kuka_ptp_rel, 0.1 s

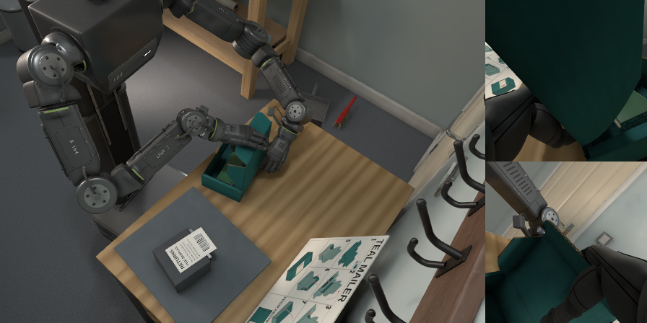R joints 37 25 -63 119 4 -61 46, 486 50 994, 37 24 -90, 75 49 44, 81, tips 13 -10 103, 18 89 104, 3 90 105, -11 90 102, -23 88 86. L joints 52 31 -66 64 104 -65 -58, 520 107 861, -25 -13 -96, -21 97 -7, 22, tips 13 -22 104, 18 -56 105, 3 -57 105, -10 -57 102, -23 -59 92. Torso joints 797. Base. Camera 759 -546 1868, -25 51 -83, 85 52 7

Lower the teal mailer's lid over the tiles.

R: PTP_REL {A1 0.20, A2 -0.57, A3 -0.38, A4 1.83, A5 1.74, A6 -4.80, A7 -0.03}
R: GRIP(80.2)
L: PTP_REL {A1 0.01, A2 -0.03, A3 0.01, A4 -0.07, A5 0.01, A6 -0.02, A7 -0.04}
